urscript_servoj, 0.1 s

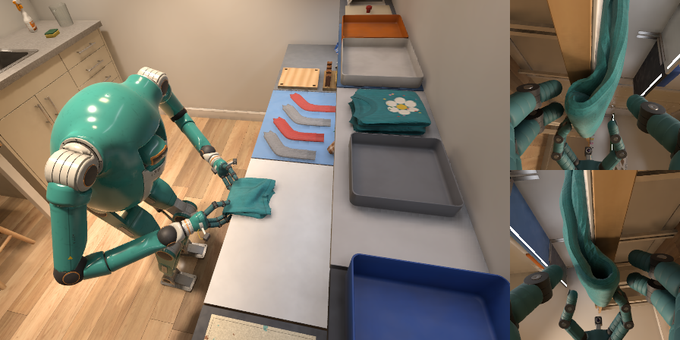R joints 9 35 -33 117 -142 -3 -18, 403 -61 0, 74 67 -6, -7 -1 -100, 59, tips 0 -39 145, 12 38 147, -12 38 146. L joints 8 37 -32 117 -139 -5 -19, 403 69 4, 74 -67 -5, 6 0 100, 59, tips 0 38 146, 12 -38 147, -12 -37 147. Torso joints 401. Base. Camera 711 -667 877, -20 67 -71, 97 21 -7
servoj([0.1526, 0.6131, -0.5676, 2.0371, -2.4793, -0.0543, -0.3083]) # right
rq_move(135) # right
set_thumb([0.000, -0.039, 0.145]) # right
set_index([0.012, 0.038, 0.147]) # right
set_middle([-0.012, 0.038, 0.146]) # right
servoj([0.1470, 0.6397, -0.5650, 2.0433, -2.4287, -0.0830, -0.3370]) # left
rq_move(136) # left
set_thumb([0.000, 0.038, 0.146]) # left
set_index([0.012, -0.038, 0.147]) # left
set_middle([-0.012, -0.037, 0.147]) # left
set_torso([0.401])
set_base([0.000, 0.000, 0.0000])

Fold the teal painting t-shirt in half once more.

servoj([0.1499, 0.6115, -0.5627, 2.0446, -2.4783, -0.0466, -0.3097]) # right
rq_move(155) # right
set_thumb([0.000, -0.034, 0.145]) # right
set_index([0.012, 0.033, 0.147]) # right
set_middle([-0.012, 0.033, 0.146]) # right
servoj([0.1444, 0.6383, -0.5602, 2.0503, -2.4278, -0.0755, -0.3386]) # left
rq_move(157) # left
set_thumb([0.000, 0.033, 0.146]) # left
set_index([0.012, -0.033, 0.147]) # left
set_middle([-0.012, -0.032, 0.147]) # left
set_base([0.000, 0.000, 0.0001])
